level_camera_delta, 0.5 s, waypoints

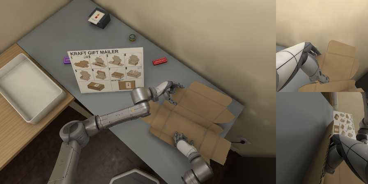R 257 1014 88, 33 75 57, -86 -1 51, 57, tips 10 1 134, 12 100 135, 7 47 79, -11 44 71. L 209 842 299, 80 52 -30, -42 11 -90, 54, tips 11 -4 134, 16 -101 136, 7 -47 80, -11 -43 74. Base. Camera 1026, -1 93 35, 100 2 0

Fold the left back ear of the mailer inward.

R501509498498500500502t500500500i503502500m500500500r500500500 L426526557496502505498t501500500i500503500m500500500r500500498 B500500500
